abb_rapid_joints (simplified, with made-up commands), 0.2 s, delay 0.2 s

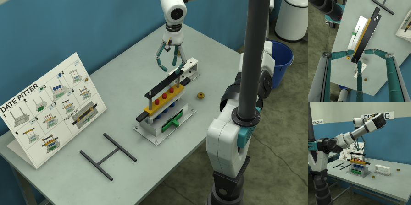R joints -27 119 46 117 -63 88 -118, 393 -252 283, -1 0 -100, 96 -29 -1, 39, tips 0 -27 199, 22 13 199, -22 13 199. Torso joints 301. Base. Camera -212 915 1503, 35 -58 -74, -86 -51 0
MoveAbsJ [-26.8,119.1,45.8,117.4,-63.2,88.3,-117.8], v10, fine, tool0;
g_MoveTo 39.0;
Set_thumb [0.0,-26.7,199.3];
Set_index [22.2,12.7,199.2];
Set_middle [-22.1,12.7,199.1];
Set_torso [300.8];
Set_base [0.0,0.0,0.0];

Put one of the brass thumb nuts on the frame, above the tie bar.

MoveAbsJ [-17.5,102.3,40.0,120.1,-70.9,99.9,-113.0], v400, fine, tool0;
g_MoveTo 43.6;
Set_thumb [0.0,-28.0,199.9];
Set_index [24.4,13.7,199.8];
Set_middle [-24.7,14.5,199.6];
Set_base [0.0,0.1,0.0];
